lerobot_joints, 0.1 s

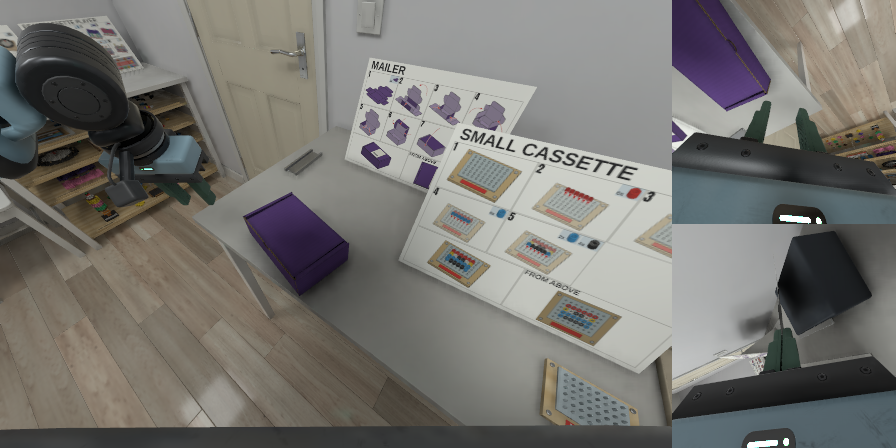R joints 149 101 -119 79 -44 44 -152, 503 -664 132, 83 26 -49, -46 -15 -87, 0. L joints 143 53 -98 113 91 -85 -120, 526 250 177, 27 -1 -96, 0 100 0, 36. Torso joints 330. Base. Camera 218 -1 448, 67 0 -75, 0 -100 0
{"right_j1.pos": 148.6, "right_j2.pos": 100.5, "right_j3.pos": -118.6, "right_j4.pos": 78.8, "right_j5.pos": -43.6, "right_j6.pos": 44.1, "right_j7.pos": -152.0, "right_grip.pos": 0, "left_j1.pos": 142.6, "left_j2.pos": 53.2, "left_j3.pos": -98.2, "left_j4.pos": 112.9, "left_j5.pos": 91.1, "left_j6.pos": -84.5, "left_j7.pos": -120.5, "left_grip.pos": 33, "t1.pos": 330.0, "forward.pos": 0.0, "left.pos": 0.0, "turn_left.pos": 0.0}

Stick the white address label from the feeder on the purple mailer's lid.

{"right_j1.pos": 148.1, "right_j2.pos": 97.8, "right_j3.pos": -113.3, "right_j4.pos": 75.5, "right_j5.pos": -46.3, "right_j6.pos": 48.1, "right_j7.pos": -147.8, "right_grip.pos": 0, "left_j1.pos": 142.5, "left_j2.pos": 53.1, "left_j3.pos": -98.2, "left_j4.pos": 112.9, "left_j5.pos": 91.1, "left_j6.pos": -84.5, "left_j7.pos": -120.5, "left_grip.pos": 33, "t1.pos": 330.0, "forward.pos": -0.2, "left.pos": 0.2, "turn_left.pos": 0.0}
